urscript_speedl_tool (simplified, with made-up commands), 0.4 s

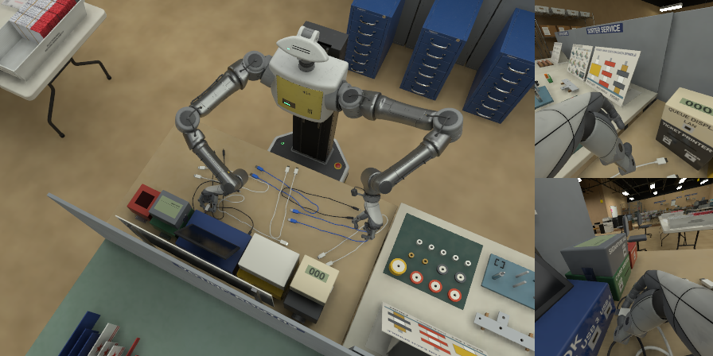R -372 1803 694, -28 74 -61, -90 3 44, 3, tips 18 38 122, 19 65 123, 7 49 68, -11 47 60. L 285 1615 514, -44 85 -29, -55 -1 83, 15, tips 16 -29 122, 18 -73 124, 7 -47 80, -11 -44 71. Base. Camera 1838, -5 90 43, 100 5 0

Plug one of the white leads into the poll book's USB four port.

right: speedl(in_tool([0.004, 0.000, 0.009, -0.09, 0.11, 0.00]), a=5)
right: rq_move(255)
right: set_thumb([0.000, 0.000, 0.000])
right: set_index([0.000, 0.000, 0.000])
right: set_middle([0.000, 0.000, 0.000])
right: set_ring([0.000, 0.000, 0.000])
left: speedl(in_tool([0.000, 0.000, 0.000, 0.00, 0.00, 0.00]), a=5)
left: rq_move(218)
left: set_thumb([0.000, 0.000, 0.000])
left: set_index([0.000, 0.000, 0.000])
left: set_middle([0.000, 0.000, 0.000])
left: set_ring([0.000, 0.000, 0.000])
set_base([0.000, 0.000, 0.000])
